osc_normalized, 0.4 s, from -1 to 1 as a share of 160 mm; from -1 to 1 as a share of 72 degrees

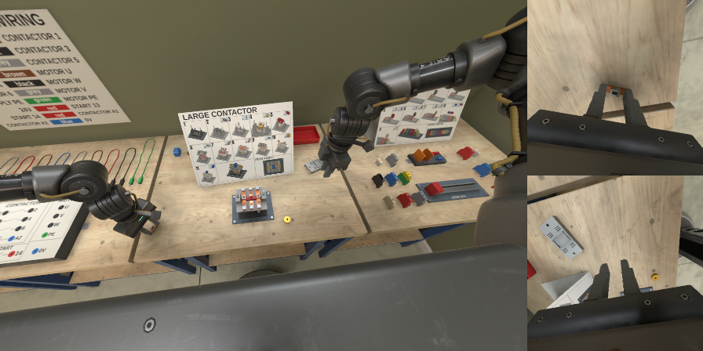R 460 -269 152, 0 0 -100, -100 1 0, 20. L 381 367 19, 1 0 -100, -90 43 0, 28. Base. Head -7 55. Camera 122 -9 648, 57 -7 -82, -12 -99 0

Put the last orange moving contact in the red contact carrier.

[0.000, 0.000, 0.000, 0.000, 0.000, 0.000, 0.63, 0.000, 0.001, 0.000, -0.007, 0.001, 0.000, 0.81, 0.000, 0.000, 0.000, 0.000, 0.000]
